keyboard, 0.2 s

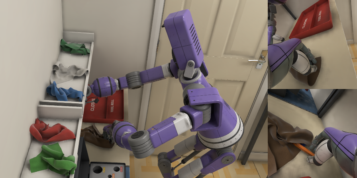R -212 1288 1340, 0 100 0, -48 0 -88, 21, tips 15 29 124, 21 64 125, 4 65 125, -13 65 122. L -7 1290 1252, 0 100 0, 49 1 -87, 4, tips 14 -35 124, 21 -53 124, 4 -55 124, -13 -51 122. Base. Camera 1305, 6 59 80, 100 -9 0

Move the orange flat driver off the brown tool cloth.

R> x5 thumb 0 5 0 index 0 -3 0 middle 0 -5 1 ring 0 -4 0 L> z2
